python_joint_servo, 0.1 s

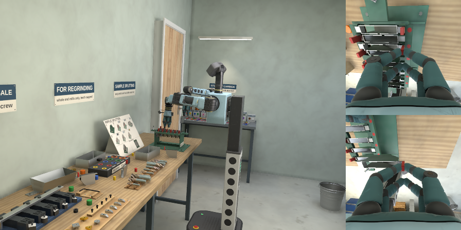R joints 103 71 -90 129 -75 92 -31, 365 -217 268, -1 12 -99, 1 -99 -12, 0, tips 18 -8 131, 19 7 131, -19 6 130, -19 -4 130. L joints 94 -12 -104 52 -80 86 -26, 497 -84 169, 0 10 -99, 2 -99 -10, 0, tips 19 6 130, 19 -10 130, -19 -6 130, -19 3 130. Torso joints 780. Base. Camera -310 2284 623, 30 -94 -14, -95 -31 5
right.servo_j([1.805, 1.231, -1.568, 2.251, -1.305, 1.598, -0.540])
right.gripper.move(0.000)
right.move_thumb(0.018, -0.008, 0.131)
right.move_index(0.019, 0.007, 0.131)
right.move_middle(-0.019, 0.006, 0.130)
right.move_ring(-0.019, -0.004, 0.130)
left.servo_j([1.645, -0.216, -1.812, 0.905, -1.400, 1.506, -0.454])
left.gripper.move(0.000)
left.move_thumb(0.019, 0.006, 0.130)
left.move_index(0.019, -0.010, 0.130)
left.move_middle(-0.019, -0.006, 0.130)
left.move_ring(-0.019, 0.003, 0.130)
torso.move(0.780)
base.move(0.000, 0.000, 0.000)

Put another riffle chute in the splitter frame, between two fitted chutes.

right.move_thumb(0.018, 0.015, 0.117)
right.move_index(0.020, -0.030, 0.102)
right.move_middle(-0.019, -0.027, 0.105)
right.move_ring(-0.019, 0.029, 0.105)
left.servo_j([1.628, -0.216, -1.822, 0.907, -1.410, 1.489, -0.450])
left.move_thumb(0.019, -0.014, 0.119)
left.move_index(0.019, 0.026, 0.102)
left.move_middle(-0.019, 0.028, 0.105)
left.move_ring(-0.019, -0.030, 0.103)
